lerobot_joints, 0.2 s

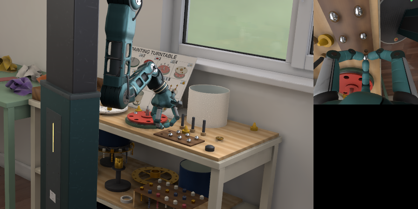R joints -31 -13 120 -33 -83 -127, 333 83 826, 0 0 -100, -91 42 0, 13, tips 0 -14 136, 13 8 137, -13 8 137. Torso joints 719. Base. Camera -869 -1530 1449, 57 78 -25, 82 -57 6
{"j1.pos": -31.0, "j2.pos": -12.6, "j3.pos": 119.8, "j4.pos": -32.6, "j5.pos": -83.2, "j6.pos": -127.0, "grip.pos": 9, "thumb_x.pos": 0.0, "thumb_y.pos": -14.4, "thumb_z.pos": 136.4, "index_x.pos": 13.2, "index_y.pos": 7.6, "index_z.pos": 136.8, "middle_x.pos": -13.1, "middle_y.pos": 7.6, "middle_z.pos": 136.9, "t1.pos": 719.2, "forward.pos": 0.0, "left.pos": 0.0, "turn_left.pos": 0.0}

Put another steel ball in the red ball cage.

{"j1.pos": -35.2, "j2.pos": -7.1, "j3.pos": 123.5, "j4.pos": -34.6, "j5.pos": -93.8, "j6.pos": -127.8, "grip.pos": 0, "thumb_x.pos": 0.0, "thumb_y.pos": -4.0, "thumb_z.pos": 128.8, "index_x.pos": -1.3, "index_y.pos": -0.9, "index_z.pos": 124.3, "middle_x.pos": 1.9, "middle_y.pos": -0.9, "middle_z.pos": 124.4, "t1.pos": 719.2, "forward.pos": 0.0, "left.pos": 0.0, "turn_left.pos": 0.0}
